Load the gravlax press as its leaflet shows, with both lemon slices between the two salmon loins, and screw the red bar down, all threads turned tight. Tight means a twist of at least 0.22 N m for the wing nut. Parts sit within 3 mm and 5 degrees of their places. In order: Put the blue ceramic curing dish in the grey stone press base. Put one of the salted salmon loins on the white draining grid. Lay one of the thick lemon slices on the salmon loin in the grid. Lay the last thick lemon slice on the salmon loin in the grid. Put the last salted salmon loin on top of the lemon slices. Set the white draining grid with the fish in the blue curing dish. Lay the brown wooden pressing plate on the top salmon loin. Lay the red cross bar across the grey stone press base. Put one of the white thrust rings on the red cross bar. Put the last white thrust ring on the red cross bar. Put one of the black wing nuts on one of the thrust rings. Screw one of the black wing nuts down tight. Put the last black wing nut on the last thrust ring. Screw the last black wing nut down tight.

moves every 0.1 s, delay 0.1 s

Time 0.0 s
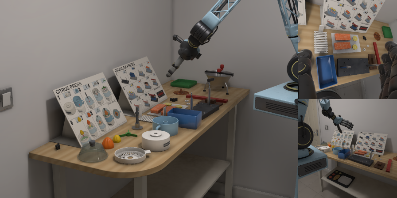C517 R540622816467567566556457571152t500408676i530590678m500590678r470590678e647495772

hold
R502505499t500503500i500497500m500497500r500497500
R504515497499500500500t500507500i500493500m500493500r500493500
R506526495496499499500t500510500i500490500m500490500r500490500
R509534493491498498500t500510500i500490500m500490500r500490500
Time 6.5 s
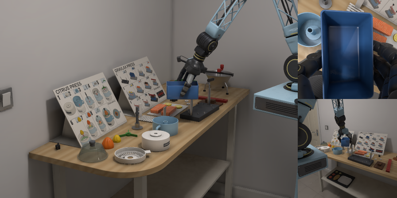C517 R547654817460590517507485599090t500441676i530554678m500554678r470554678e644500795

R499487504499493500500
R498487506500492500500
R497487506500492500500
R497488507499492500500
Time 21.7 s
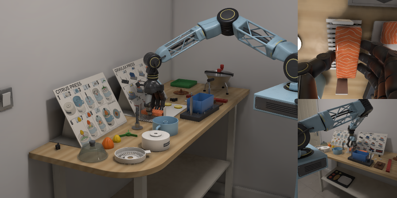C517 R507691835501600503547497588048t500463675i530534678m500535678r470535678e608573854

R499509498
R500509499
R500508500
R500507500
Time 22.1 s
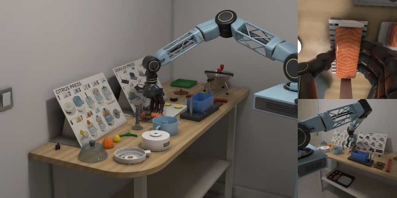C517 R506696833501600503547497588048t500463675i530534678m500535678r470535678e606576853

hold
R501501500
hold
hold
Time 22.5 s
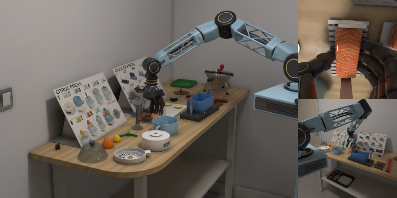C517 R506697833501600503547497588048t500463675i530534678m500535678r470535678e606577853

Rt500506499i500497499m500497499r500497499
Rt500501500i500499500m500499500r500499500
Rt500499500i500501500m500501500r500501500
Rr500501500
Rt500499500i500501500m500501500r500501500
Ri500501500m500501500r500501500
R500501500t500497500i500503500m500504500r500503500
Ri500503500
Rt500497500m500502500
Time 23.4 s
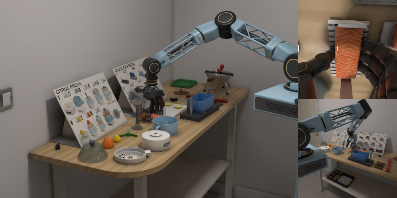C517 R506698833501600503547497588055t500460676i530537678m500538678r470538678e606577854

Rt500499500
R500496501
R500490500
R500486500i500501500
R500486499
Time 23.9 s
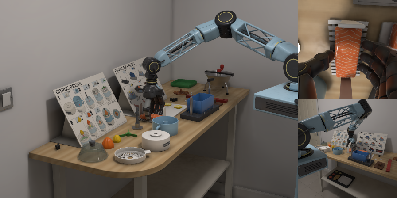C517 R506697833501600503547497588057t500459676i530539678m500539678r470539678e606576853

R500489499
hold
hold
hold
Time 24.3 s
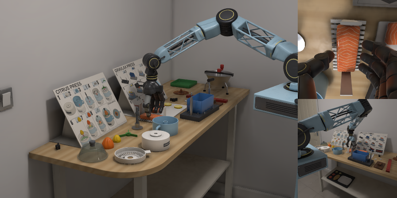C517 R506691833501600503547497588057t500459676i530539678m500539678r470539678e607573853

hold
Rt500497502i500505501m500503501r500505501
Rt500486504i500520502m500515503r500523503
Rt500467505i500551498m500531504r500549500
Rt500455500i500570485m500538501r500566488
